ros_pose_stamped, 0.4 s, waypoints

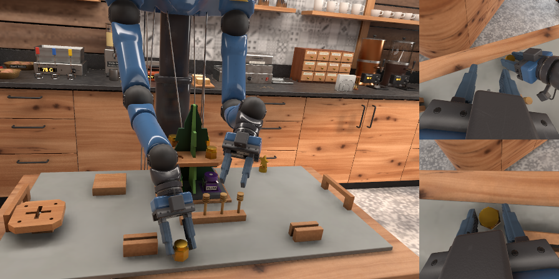R 781 -75 45, 66 16 -73, 23 -97 0, 45. L 717 58 185, 68 -39 -62, -50 -87 0, 42. Base. Camera 1389 -180 541, -91 23 -34, 22 97 8
right_pose: {position: {x: 0.7815, y: -0.0751, z: 0.0447}, orientation: {x: -0.924, y: -0.109, z: -0.363, w: 0.041}}
right_gripper: {position: 0.0451}
left_pose: {position: {x: 0.7172, y: 0.0582, z: 0.1853}, orientation: {x: 0.870, y: -0.232, z: 0.420, w: 0.112}}
left_gripper: {position: 0.0417}
base: {forward: 0.0000, left: 0.0000, turn_left: 0.000}

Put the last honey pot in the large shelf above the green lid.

right_pose: {position: {x: 0.7814, y: -0.0753, z: 0.0484}, orientation: {x: -0.926, y: -0.111, z: -0.359, w: 0.041}}
right_gripper: {position: 0.0000}
left_pose: {position: {x: 0.7175, y: 0.0585, z: 0.1851}, orientation: {x: 0.874, y: -0.228, z: 0.416, w: 0.110}}
base: {forward: -0.0005, left: -0.0001, turn_left: 0.000}
